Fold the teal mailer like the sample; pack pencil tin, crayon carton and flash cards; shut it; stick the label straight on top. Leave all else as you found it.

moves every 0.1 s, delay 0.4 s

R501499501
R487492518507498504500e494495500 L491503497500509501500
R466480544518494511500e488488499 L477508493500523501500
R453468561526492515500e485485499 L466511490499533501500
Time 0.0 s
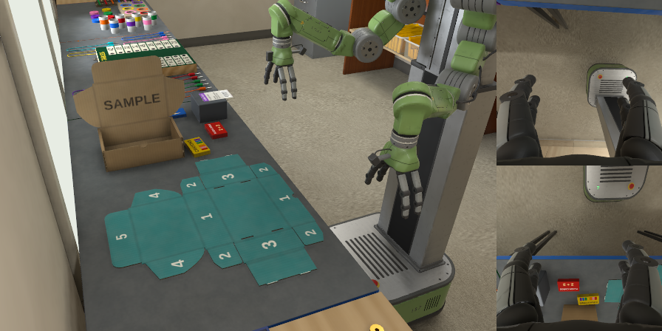C533 R528653611500600500539500408126t518426647i518574647m482574647r482426647e599618621 L593666475500600500461500592126t518574647i518426647m482426647r482574647e642620532

R452460566529493515500e481491500 L462511489499536501500e489507488
R457452566530494514500 L461509491499536502500
R462445565531494513500 L460507492499536502500
R468438562532495511500 L459505493498536502500
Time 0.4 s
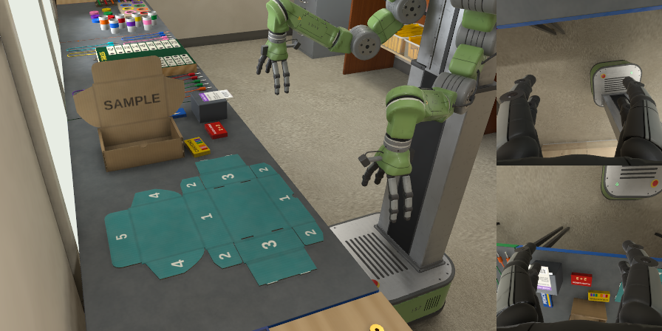C533 R519648623490598516544518412126t518426647i518574647m482574647r482426647e597616621 L586668474500600500481500598126t518574647i518426647m482426647r482574647e639621529

R473433558533496509500 L460504495498535502500
R477427554534497507500 L459502496498535502500
R481423550534498505500 L458500497498536502500
R486420543534499504500 L458498499497536502500
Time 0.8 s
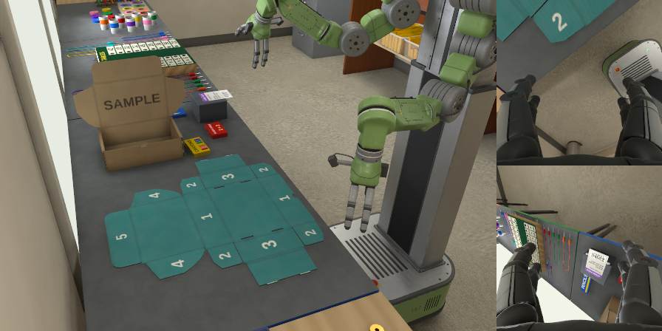C533 R500627651470580552544560433126t518426647i518574647m482574647r482426647e588613621 L569672469498600499533501594126t518574647i518426647m482426647r482574647e629622521

R489417538536500502500 L458497501497535502500
R492412531537501500500 L458495503497535502500
R494410522538502498500 L458493504496536501500
R495408512540503496500 L458491506496536501500
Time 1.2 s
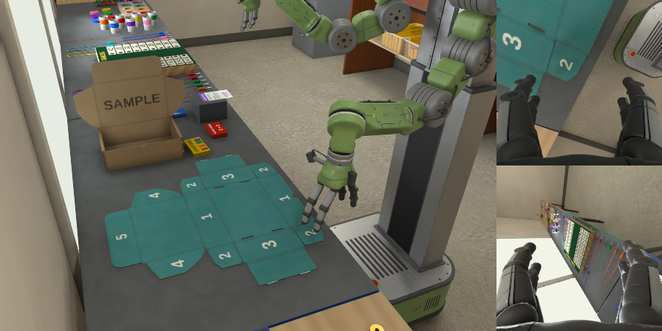C533 R490596674462546580540586469126t518426647i518574647m482574647r482426647e579611622 L551673467496600498576504565126t518574647i518426647m482426647r482574647e618622514

R495409502541503494500 L458490507496535502500
R492411490541504491500 L459489509496535502500
R488416479542505489500 L460487511496536501500
R483423468542505488500 L460485513495536501500
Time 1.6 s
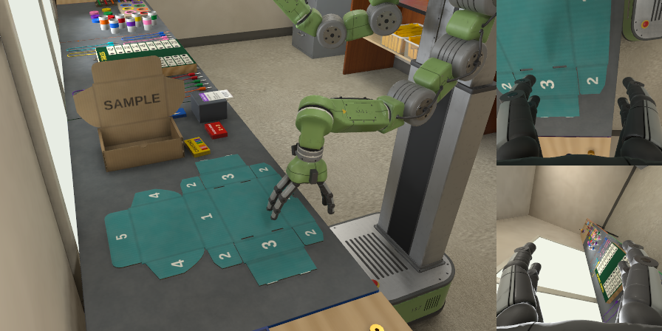C533 R486558685464501593541590515126t518426647i518574647m482574647r482426647e570607623 L533671468493600497598507519126t518574647i518426647m482426647r482574647e605619509

R478433459541505486500 L461484514495535501500
R471444450541505485500 L463483516495535501500
R465454442540504483500 L464481518495536501500
R459469435540504482500 L465480520495536501500
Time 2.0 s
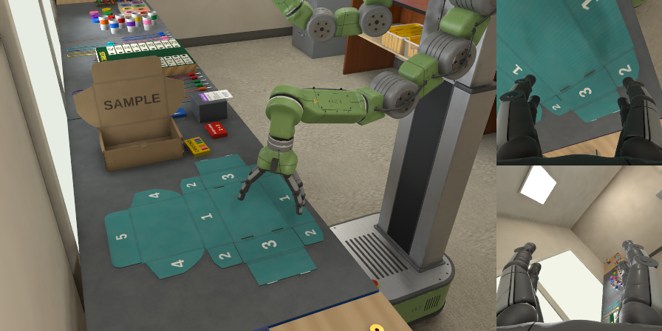C533 R482521680466453582554562557126t518426647i518574647m482574647r482426647e561602624 L515667472491599496594507467126t518574647i518426647m482426647r482574647e593613508

R455480429540503481500 L466478521494535501500
R451495426538502481500 L476483516495526501500
R450506425537501481500 L490491508498512501500
R452518425536500481500
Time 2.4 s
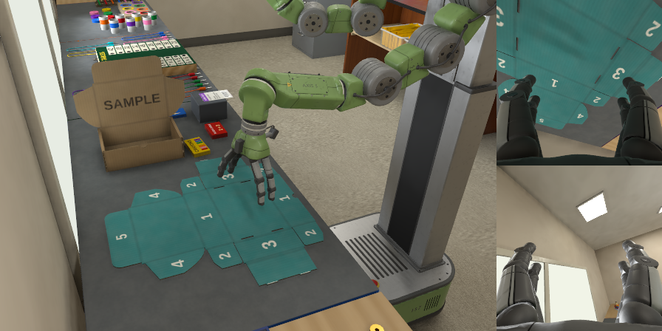C533 R468499658457424549567510573126t518426647i518574647m482574647r482426647e554597624 L499660479487599494565504424126t518574647i518426647m482426647r482574647e581604509

R455526424535499482500
R459535426533498482500
R463541427532497483500
R467549429532496483500 L501499500
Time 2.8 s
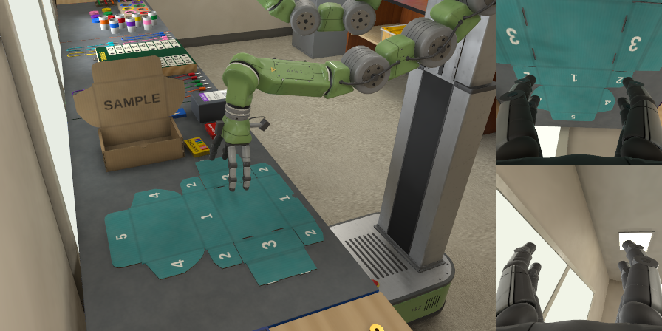C533 R447498626438422509565455561126t518426647i518574647m482574647r482426647e547595621 L490655485485599493540500408126t518574647i518426647m482426647r482574647e574597511

R472553431532495484500
R478559433531494484500
R483563435530493484500 Le499505500
R489568438530493484500
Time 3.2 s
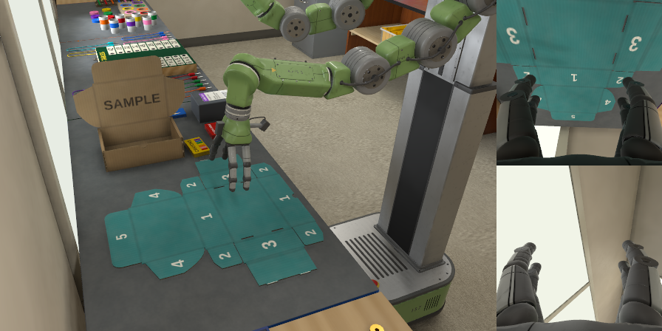C533 R429514595421443476549419532126t518426647i518574647m482574647r482426647e538599616 L490655485485599493540500408126t518574647i518426647m482426647r482574647e574598511

R496571442530492485500
R503576445530490485500
R510576449530489486500
R516577454530488486500
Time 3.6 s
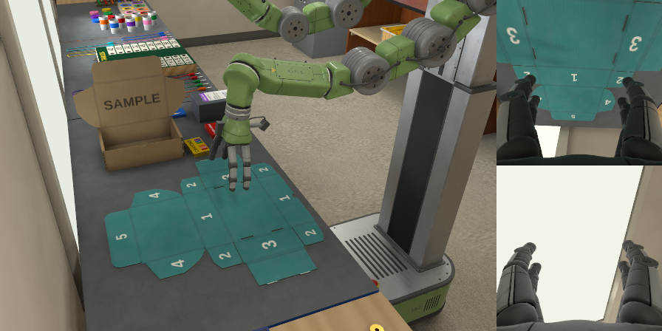C533 R419540568415477452528404496126t518426647i518574647m482574647r482426647e536598610 L490655485484599493540500408126t518574647i518426647m482426647r482574647e574598511

R521578459530488486500
R527577463531487486500
R533577467532486486500
R539575474532484486500
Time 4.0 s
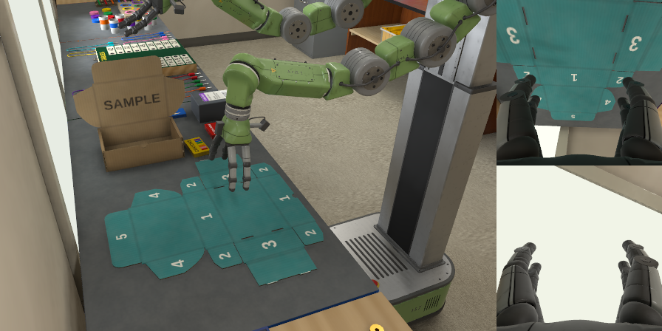C533 R421574545422517440513411457126t518426647i518574647m482574647r482426647e536597603 L490655485485599493540500408126t518574647i518426647m482426647r482574647e574599511

R545576480533483485500
R550572487533482485500
R555568493534481486500
R557561501535480486500
